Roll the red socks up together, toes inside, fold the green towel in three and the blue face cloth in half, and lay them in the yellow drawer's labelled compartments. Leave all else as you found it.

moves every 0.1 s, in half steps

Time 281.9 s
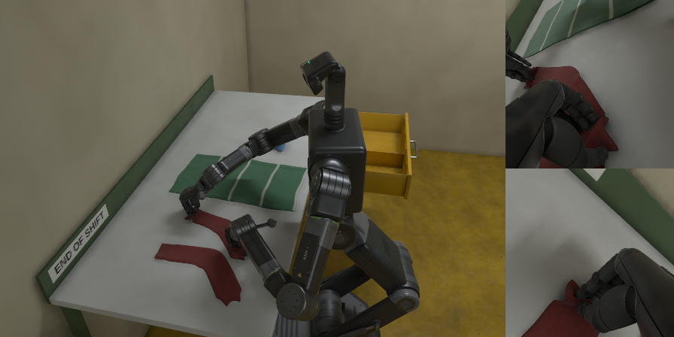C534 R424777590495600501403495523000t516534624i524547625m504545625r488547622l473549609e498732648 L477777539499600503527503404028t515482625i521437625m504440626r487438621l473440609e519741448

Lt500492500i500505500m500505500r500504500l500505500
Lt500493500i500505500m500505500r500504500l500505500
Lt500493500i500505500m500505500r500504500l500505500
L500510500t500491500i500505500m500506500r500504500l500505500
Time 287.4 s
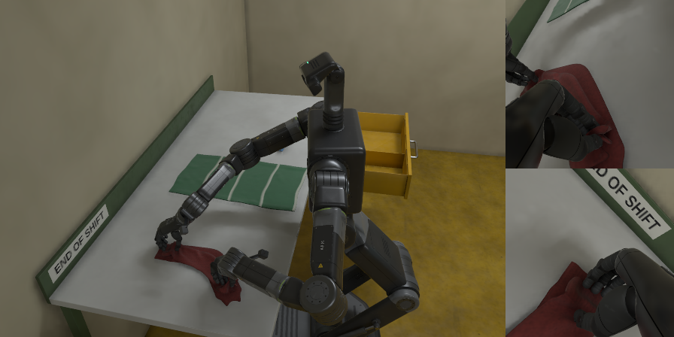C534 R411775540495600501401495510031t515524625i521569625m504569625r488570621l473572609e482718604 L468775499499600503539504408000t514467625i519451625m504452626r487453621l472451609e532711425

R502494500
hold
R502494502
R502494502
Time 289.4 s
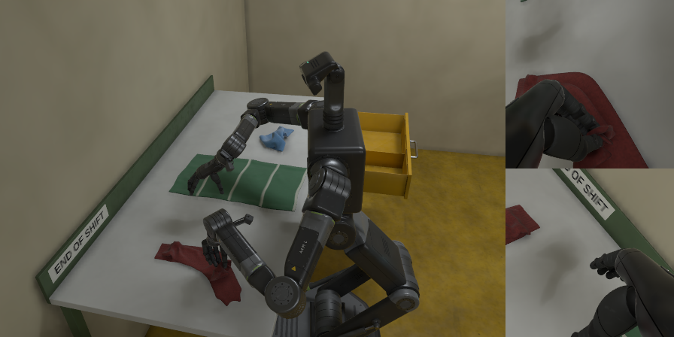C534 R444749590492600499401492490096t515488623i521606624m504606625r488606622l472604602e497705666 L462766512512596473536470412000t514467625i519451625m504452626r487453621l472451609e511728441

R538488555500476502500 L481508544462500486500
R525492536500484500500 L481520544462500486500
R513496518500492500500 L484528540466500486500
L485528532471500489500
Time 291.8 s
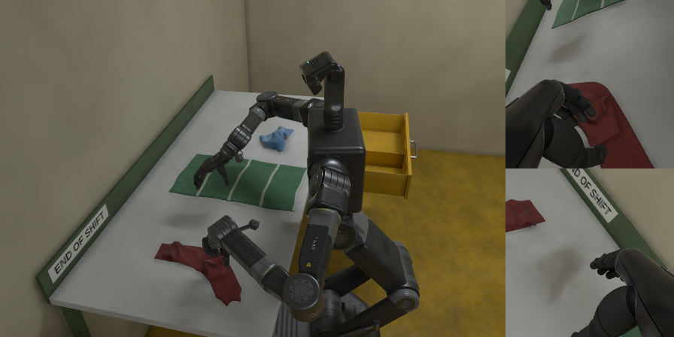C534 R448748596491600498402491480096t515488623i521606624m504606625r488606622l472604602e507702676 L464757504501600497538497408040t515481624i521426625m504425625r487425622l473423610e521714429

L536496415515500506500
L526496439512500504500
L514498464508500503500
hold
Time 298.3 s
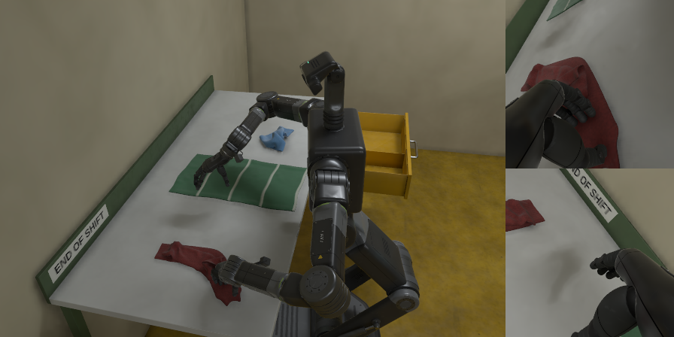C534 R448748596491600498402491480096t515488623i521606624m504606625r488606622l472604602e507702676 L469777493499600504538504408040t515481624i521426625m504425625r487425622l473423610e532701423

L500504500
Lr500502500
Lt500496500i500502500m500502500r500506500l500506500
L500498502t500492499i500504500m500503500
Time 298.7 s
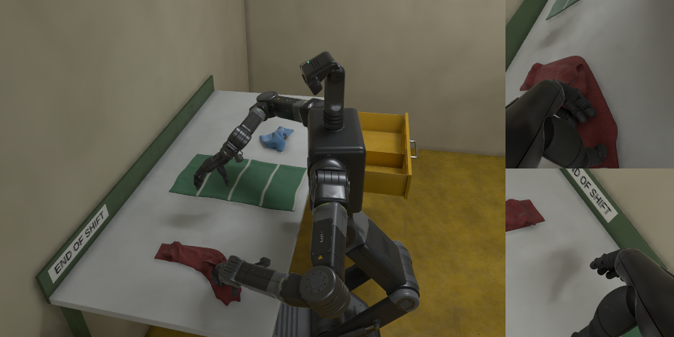C534 R448748597491600498402491480096t515488623i521606624m504606625r488606622l472604602e507702676 L469777493498600503538504408037t515479624i521427625m504426625r487428622l472426610e532702423

Lt501490498i500505499m500504499r500505500
Lt500495499r500504500l500504499
L500500502t500499500i500502500m500502500
L500504502r500503500l500503500
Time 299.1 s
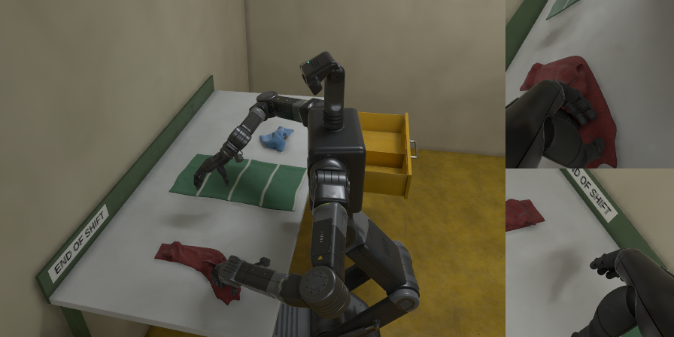C534 R448748597491600498402491480096t515488623i521606624m504606625r488606622l472604602e507702676 L469777493498600503538504408027t516473623i521431625m504430625r487433622l472431609e532702423

L500506500t500494499i500504500m500503500
L502508500t501486497i500509499m500506499r500502500l500502500
Lt501484496i500510498m500506499l500502500
Lt501487496i500509498m500506499r500503500l500503500
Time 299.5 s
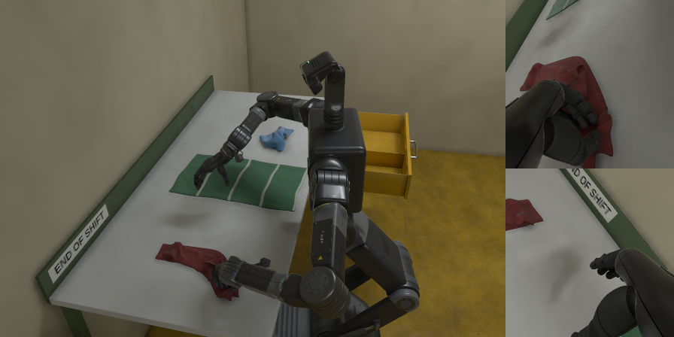C534 R448748597491600498402491480096t515488623i521606624m504606625r488606622l472604602e507702676 L469778493498600504538504408007t516459620i521439623m504436624r487435622l472433609e532703423

Lt501491497i500507498m500505499r500504500l500504500
Lm500504500r500504500l500504500
L502506500i499504499m500503500r500504500l500504500
Lt500496499i499505499m500503500
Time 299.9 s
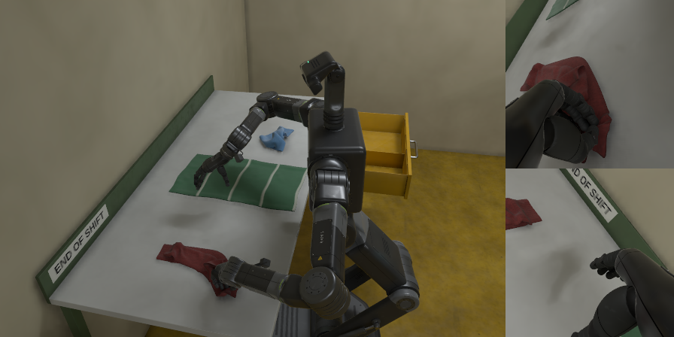C534 R448748597491600498402491480096t515488623i521606624m504606625r488606622l472604602e507702676 L469778494498600504538504408000t517455619i521443623m504441623r487440622l472438609e532703423

Lr500502500l500502500
L500506498t500495499i500505499m500502500r500502500l500502500
Lt501494498i500506499m500502500r500502500l500502500
Lm500502500r500502500l500502500
Lt501493498i500506499m500503500r500502500l500502500
Li500507498r500502500l500502500
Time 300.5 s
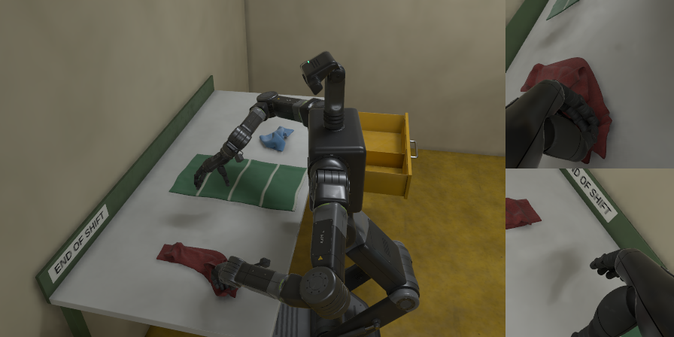C534 R448748597491600498402491480096t515488623i521606624m504606625r488606622l472604602e507702676 L469778494498600504538504408000t516453619i521445623m504444623r487444622l472442609e532703423

Lt501493498r500502500
Lt501494498i499507498m500502500r500503500l501502500
Lt501493498
L499496504m500503500l500502500
L496488512494500497500t502492497i500508498r500501499l500502500
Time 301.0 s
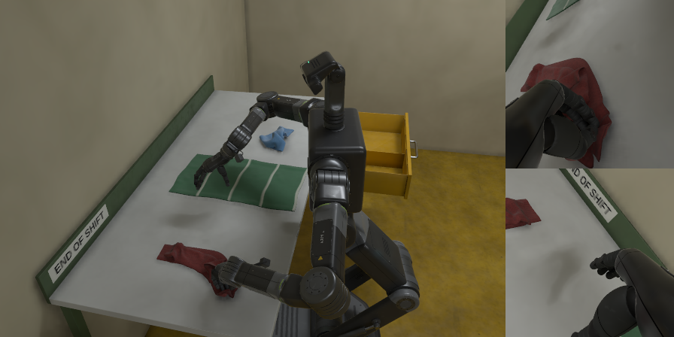C534 R448748597491600498402491480096t515488623i521606624m504606625r488606622l472604602e507702676 L469777494498600504538504408000t515453620i520445624m504446624r487447622l473444609e532703423

L490474527491500494500i500509497m501503499r500502500l500502500
L485454544483500491500t502491497i500510497m501503499l500502500
L479448555475500490500r500502500
L476458561469498489500l500501500
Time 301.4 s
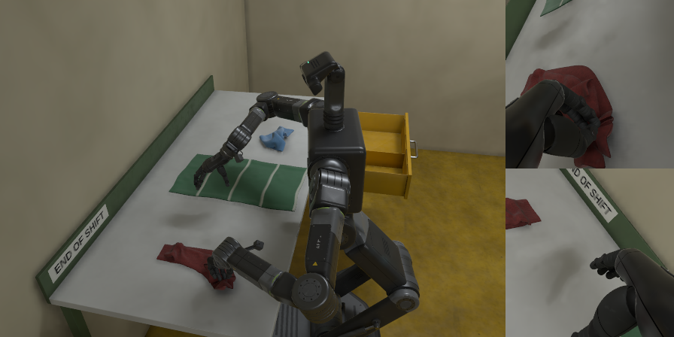C534 R448748596491600498402491480096t515488623i521606624m504606625r488606622l472604602e507702676 L466770501504600493538492408000t515452620i522445625m505448623r487448622l472447609e525713427

L476474563468498487500t502491496i499511496m500503499r500502500l500502500
L476486561466500486500
L474498559464500486500t502490496r500501500
L476508559464500486500i498511496
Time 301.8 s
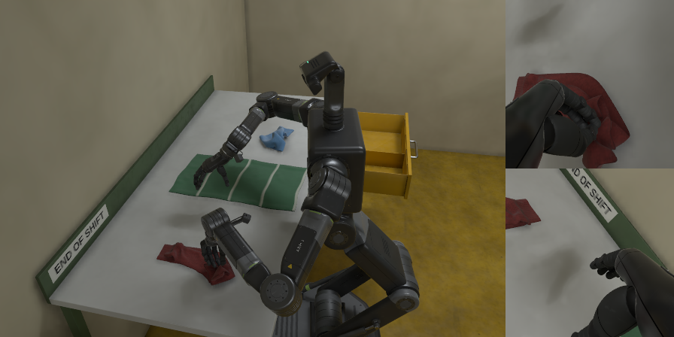C534 R448748597491600498402491480096t515488623i521606624m504606625r488606622l472604602e507702676 L461767512513594469537467413000t515452621i522446625m505449623r487450622l472448609e505727444

L478518559464500486500
L481526554466502486500m500503499r500501500l500501500
L485528546471502489500
L489522533479500493500t503490495i499512495
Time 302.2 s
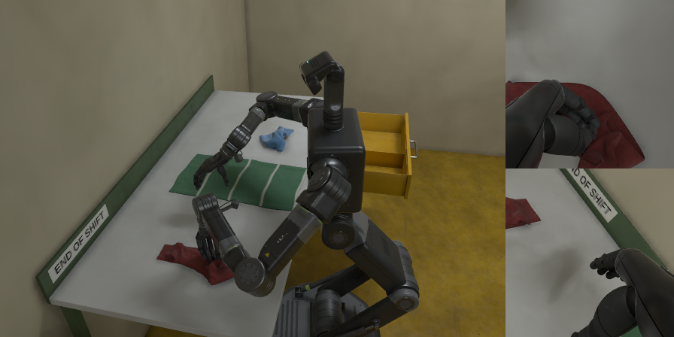C534 R448748597491600498402491480096t515488623i521606624m504606625r488606622l472604602e507702676 L456771523522582448531443424000t515451621i521445625m504450623r487451622l472449609e489732464

L495514519486500496500
hold
hold
L502498498500500500500
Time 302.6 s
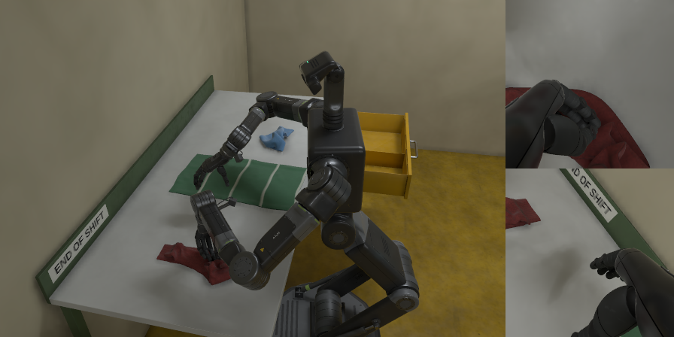C534 R448748597491600498402491480096t515488623i521606624m504606625r488606622l472604602e507702676 L456773525524578443530438428000t515451621i522445625m504450623r487451622l472449609e487732469

hold
hold
hold
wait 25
L502488500506500503500
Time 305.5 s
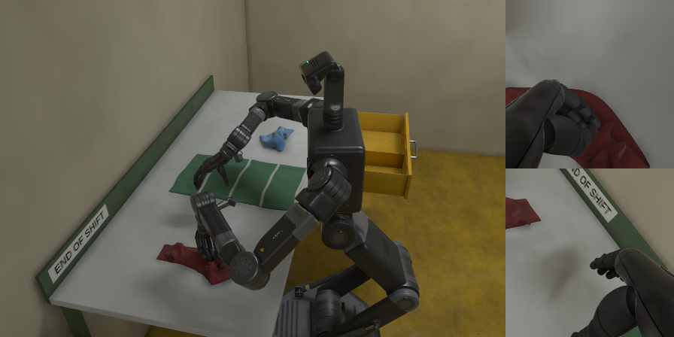C534 R448748597491600498402491480096t515488623i521606624m504606625r488606622l472604602e507702676 L456773525524578443530438428000t515451621i522445625m504450623r487451622l472449609e487732469

L502478500511500506500t501498499i499505498m500496501r500494501l499495501
L503462496519500509500t500517503i499490500m500486502r499481502l497485502
L503454492527500510500t500533504i500477501m500474503r500471501l499472501
L509452481533500511500t500535503i500480500m500478501r500477500
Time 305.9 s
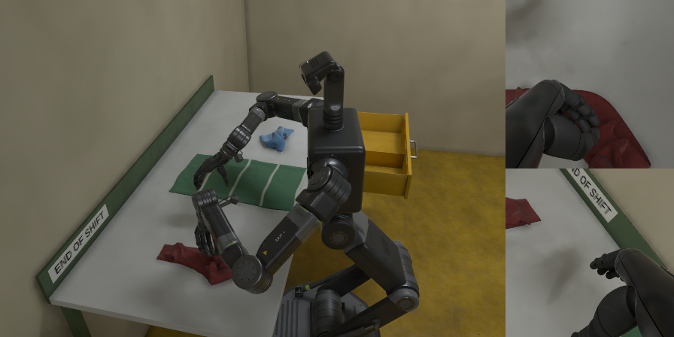C534 R448748597491600498402491480096t515488623i521606624m504606625r488606622l472604602e507702676 L456767525519586453533449420012t515464623i521437626m504437625r487435624l470435611e489731463

L513456470534500514500t500524501i500482500m500484500r501489498l502485499
L517458458534500514500m500491499r501492498l502491498
L520462452534500514500
L522470449534500514500l501496499
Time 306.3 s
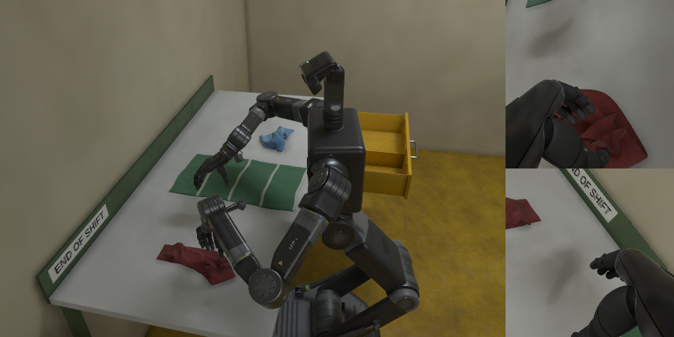C534 R448748597491600498402491480096t515488623i521606624m504606625r488606622l472604602e507702676 L458759518510597476537474411053t515488624i521419626m504420625r488419621l472417610e502728447

L525474445534500514500
L526480441534500514500
L528486440534500514500
L528492440533500511500
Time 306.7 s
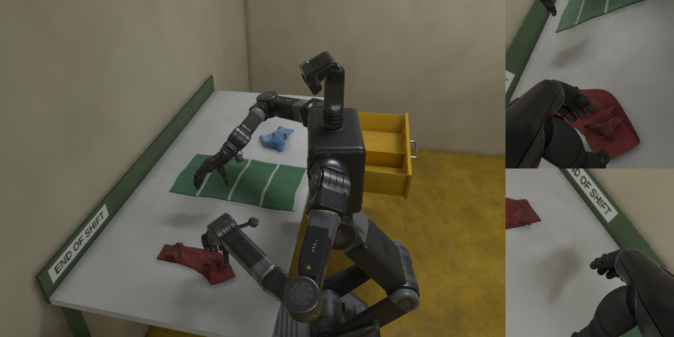C534 R448748597491600498402491480096t515488623i521606624m504606625r488606622l472604602e507702676 L463755507500600501538501408054t515488624i521419626m504419625r488418621l472416609e523716429

L525492445531502511500e572344443
L518492462525502508500
L506494473517498507500
L501498484
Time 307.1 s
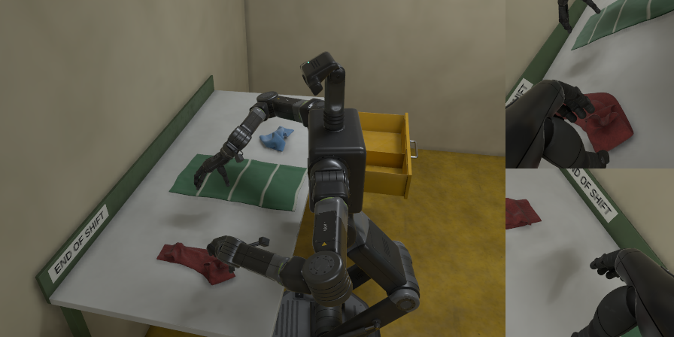C534 R448748596491600498402491480096t515488623i521606624m504606625r488606622l472604602e507703676 L467753499493598519537520409054t515488624i521419626m504419625r488418621l472416609e532685421

L497500491502498502500
hold
hold
hold
hold
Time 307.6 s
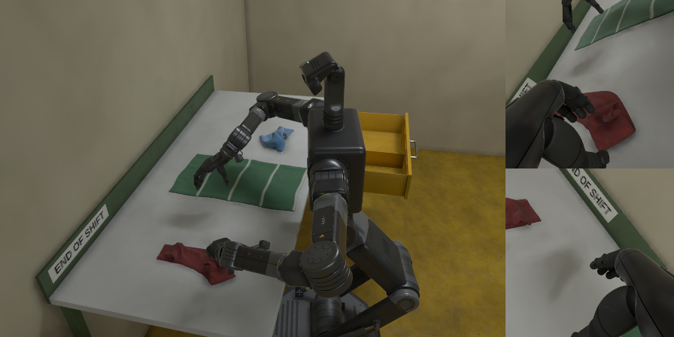C534 R448748596491600498402491480096t515488623i521606624m504606625r488606622l472604602e507703676 L467754498492598519537521410054t515488624i521419626m504419625r488418621l472416609e532681421

hold
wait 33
L498510510
L497526520500502500500
L491548529e514654512
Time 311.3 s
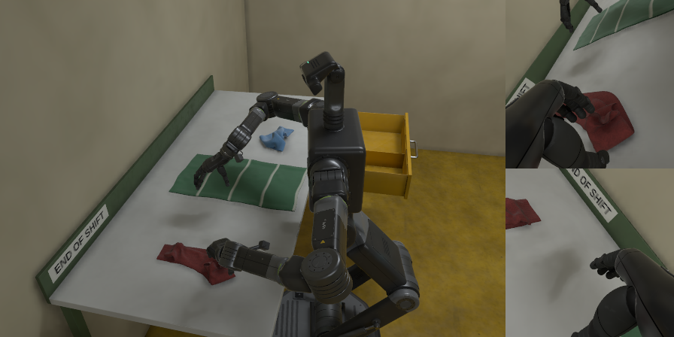C534 R448748597491600498402491480096t515488623i521606624m504606625r488606622l472604602e507703676 L466756500492598519536521409054t515488624i521419626m504419625r488418621l472416609e533690421

L484564538500502500500e502654527
L484570540498504500500
L489570533
L495554519
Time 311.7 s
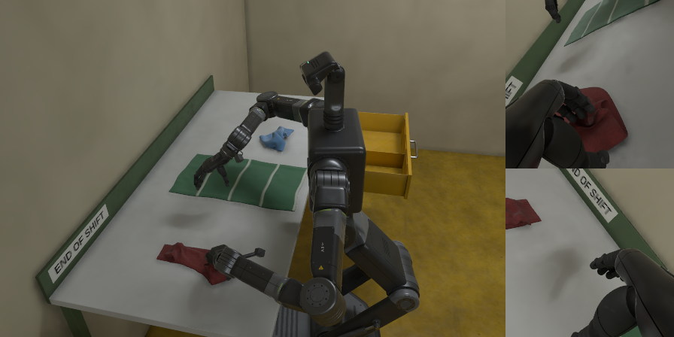C534 R448748596491600498402491480096t515488623i521606624m504606625r488606622l472604602e507702676 L463771507493598519535520408054t515488624i521419626m504419625r488418621l472416609e532717427

L499534508
L500516502
hold
hold
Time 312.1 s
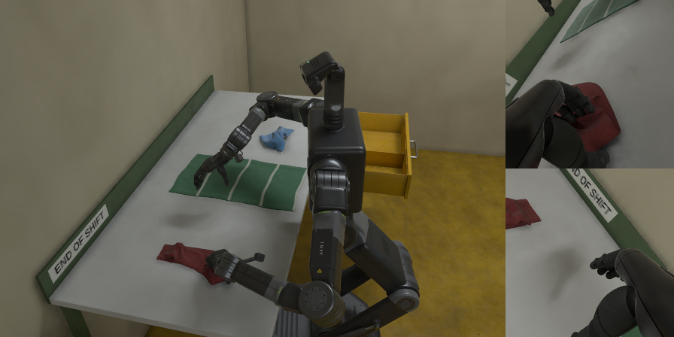C534 R448748597491600498402491480096t515488623i521606624m504606625r488606622l472604602e507702676 L463775508493598519535520408054t515488624i521419626m504419625r488418621l472416609e532721429

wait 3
L500500500m499500501
hold
hold
L500498500
hold
Lm501500500
Lm501500499
hold
L500502502
Lt500498500i500502500m500502500r500502500l500501500
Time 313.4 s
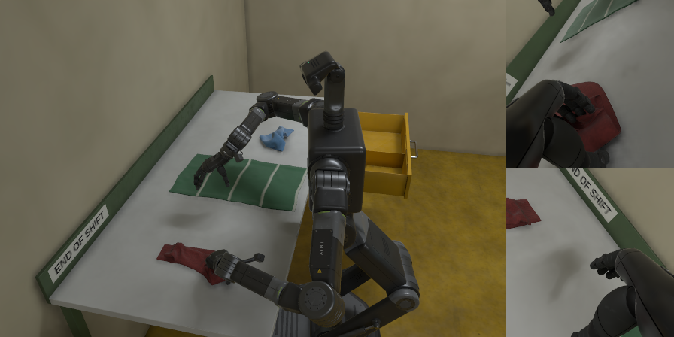C534 R448748597491600498402491480096t515488623i521606624m504606625r488606622l472604602e507702676 L463776508493598519535520409055t515488624i521419626m504418625r488418621l472416609e532721429

L499502504t500492500i500507500m500507500r500507500l500507500
L499502508t500488500i500512500m500512500r500512500l500512500
L496502512t500488500i500512500m500512500r500512500l500512500
L496500512t500490500i500513500m500512500r500512500l500512500
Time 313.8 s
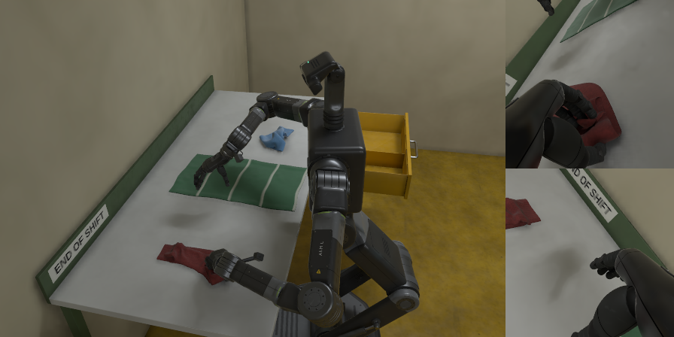C534 R448748597491600498402491480096t515488623i521606624m504606625r488606622l472604602e507702676 L462776509493598519535520408032t515477624i521431626m504430625r488430621l472428609e531722430

L496500512t500491500i500513500m500512500r500511500l500512500
L498500512t500491500i500507500m500511500r500510500l500505500
L498502512t500490500i500506499m500505500r500505500l501506500
L498502510t500496500i500504500m500506500r500505500l500505500
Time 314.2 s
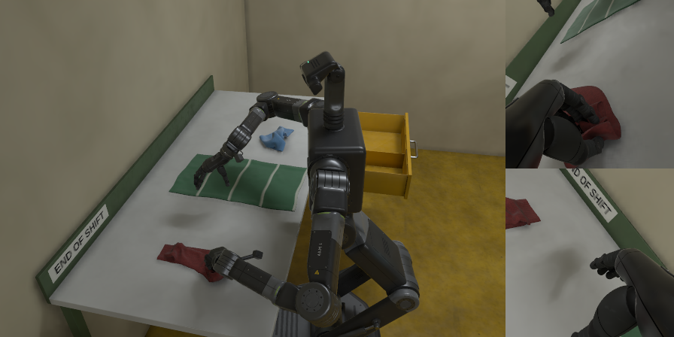C534 R448748597491600498402491480096t515488623i521606624m504606625r488606622l472604602e507702676 L461776511493598519535520409014t515469625i522440626m504439626r488440622l472437609e530724431

L499502506t500495500i500506500m500506500r500505500l500506500
L499502504t500493500i499506500l500506500
Lt500492499i499508499m500506499r500505500l500506500
Lt500497499i500508499m500507499r500505500l500506500
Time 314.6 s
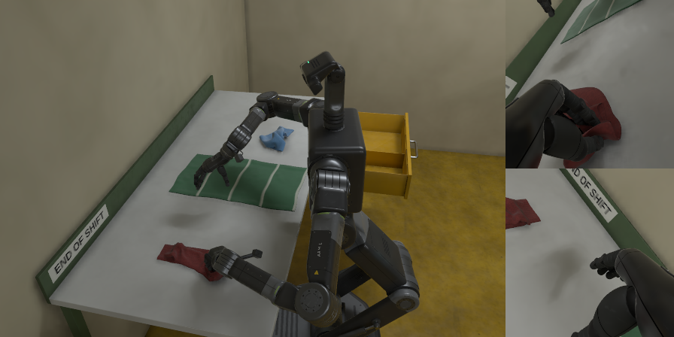C534 R448748597491600498402491480096t515488623i521606624m504606625r488606622l472604602e507702676 L461776512492598519535521409010t515469626i521445627m504443626r488446622l472445610e530725432

Li500509498m500502499r500505500l500506500
Lt501490497i500505498m500503498r500506500
Lt502480495i499508497m500504498
Lt502472491i498511495m500506497
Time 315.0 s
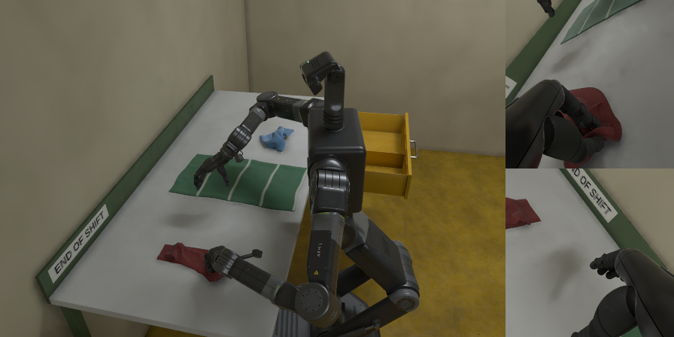C534 R448748597491600498402491480096t515488623i521606624m504606625r488606622l472604602e507702676 L461776512492598519535521409007t515469626i521449626m504444626r488451622l472450610e530725432

Lt503470490i498511495m501507497
L500506500i499512495l501501500
hold
Lt504471490r500502499
Lm500507497
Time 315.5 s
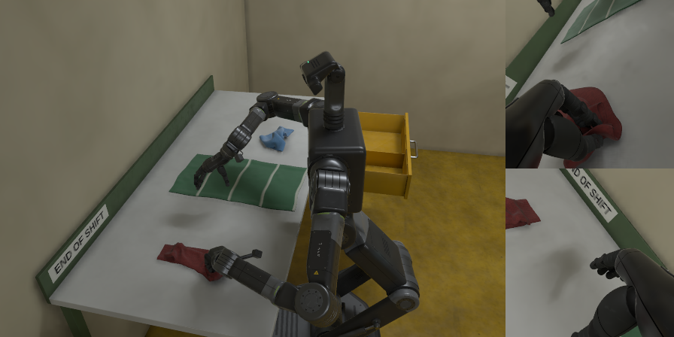C534 R448748597491600498402491480096t515488623i521606624m504606625r488606622l472604602e507702676 L461776512492598519535521409005t515467626i523448626m505445625r487452622l473451610e530725432

L502504500
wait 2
L499500504496498497500
L496494510493494495500
L491482517485486492500
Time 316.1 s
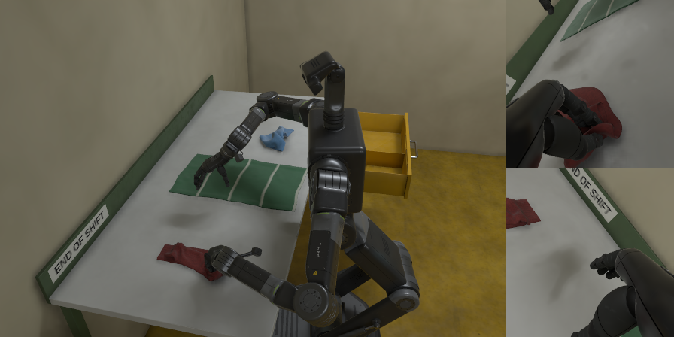C534 R448748597491600498402491480096t515488623i521606624m504606625r488606622l472604602e507702676 L461775513494598517537518409005t515466626i524447626m504445625r487452622l473451610e528725432

L484472522480480489500
L481466527476476488500
L479466529476474486500
L479470529478472486500
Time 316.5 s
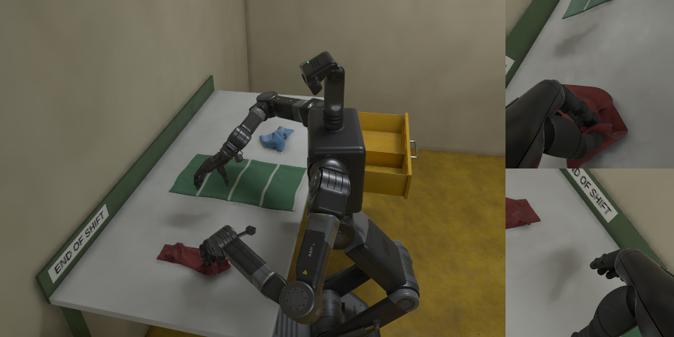C534 R448748597491600498402491480096t515488623i521606624m504606625r488606622l472604602e507702676 L457770517501600500552500414005t515466626i524448626m504444626r487452622l473451610e519729438

L478478527478472484500i496514494
L478486527480472485500
L477490529482472483500
L477494529484470483500
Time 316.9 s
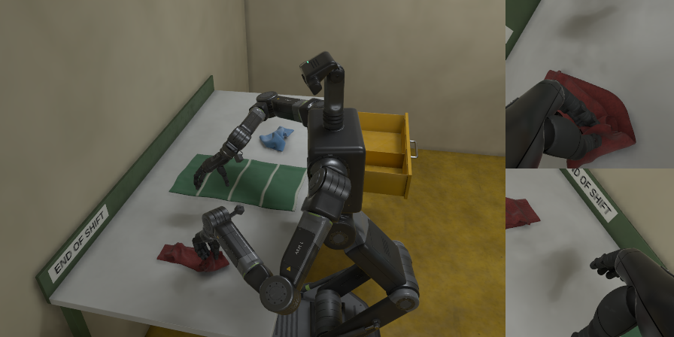C534 R448748597491600498402491480096t515488623i521606624m504606625r488606622l472604602e507702676 L453767522514598488567482428004t513466625i520447626m504445626r487452622l473451610e506734449

L477494529482470483500
L477496529482470483500
L477496529484470483500t505473490
L478500527487472482500
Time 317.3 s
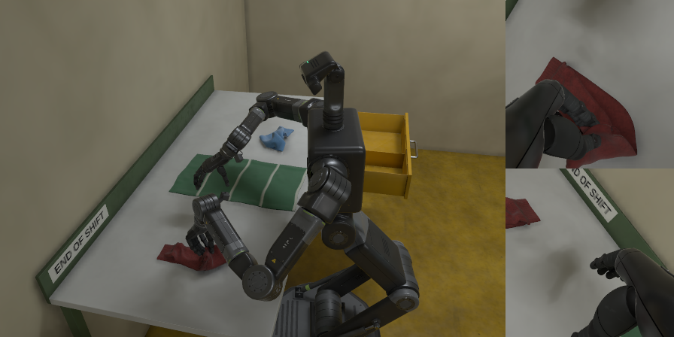C534 R448748597491600498402491480096t515488623i521606624m504606625r488606622l472604602e507702676 L448766528530594482577465447004t512465625i520448626m504445626r487452622l473451610e494736462

L478506525487472480500
L478512525487470480500
L480516525489470480500
L480516523491472480500e468488546
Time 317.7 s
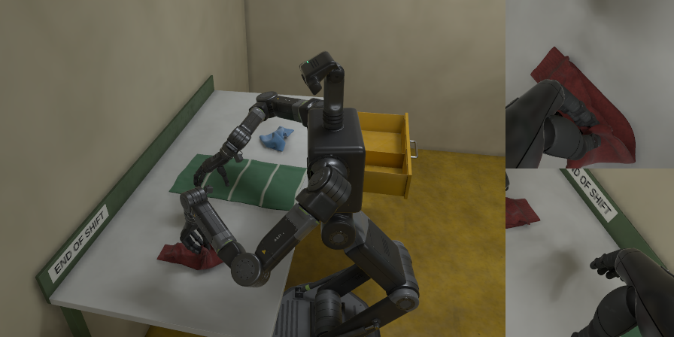C534 R448748597491600498402491480096t515488623i521606624m504606625r488606622l472604602e507702676 L444768533548586482580449468004t512465625i520448626m504445626r487452622l473451610e487736474

L483516520493476481500e468478535
L486512514494480485500e476482526
L490508511495486491500
L495502505499494496500
